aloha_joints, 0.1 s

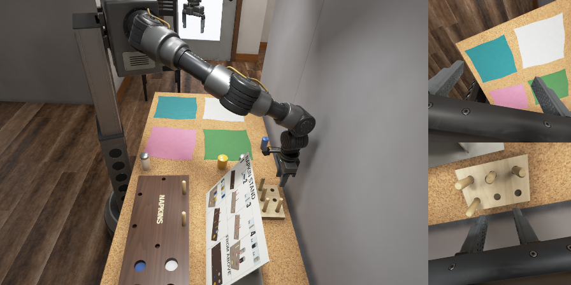R joints 68 59 -94 52 -65 5 104, 480 -633 149, 0 0 -100, 33 94 0, 42. L joints 128 43 -119 129 -72 20 -152, 420 290 447, 0 0 -100, 57 -82 0, 110. Torso joints 932. Base. Camera -81 -1175 934, 32 69 -65, 92 -37 6
[2.236, 0.746, -2.080, 2.258, -1.249, 0.347, -2.657, 1.00, 1.184, 1.023, -1.643, 0.903, -1.133, 0.085, 1.811, 0.38, 0.932, 0.000, 0.000, 0.000]

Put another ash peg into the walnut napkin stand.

[2.235, 0.746, -2.080, 2.255, -1.250, 0.347, -2.659, 1.00, 1.162, 0.994, -1.686, 0.690, -1.100, 0.194, 1.663, 0.38, 0.932, 0.000, 0.000, 0.000]
